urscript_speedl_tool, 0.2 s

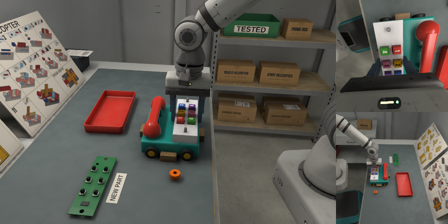R 57 387 658, 0 100 0, -100 1 10, 60. Camera 464, 1 49 87, 100 -2 0

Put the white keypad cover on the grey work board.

speedl(in_tool([0.000, 0.001, -0.003, 0.00, 0.00, 0.00]), a=5)
rq_move(133)
